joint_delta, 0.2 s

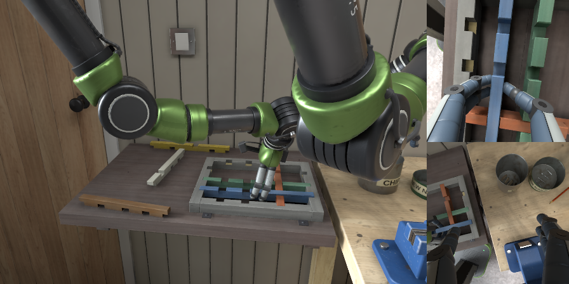R joints 6 29 82 47 -112 71, 663 -187 213, 29 14 -95, 41 -91 -1, 126, tips 0 -75 146, 12 74 147, -12 74 147. L joints -29 21 65 143 82 63, 539 41 27, -21 14 -97, 81 57 -10, 13, tips 0 15 144, 12 -16 146, -12 -16 145. Torso joints 762. Base. Camera -79 -365 464, 69 63 -37, 67 -74 -1

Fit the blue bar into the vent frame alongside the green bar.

R500500500500500500500 L492488512487494515487t500481492i500517493m500517493 B500500500
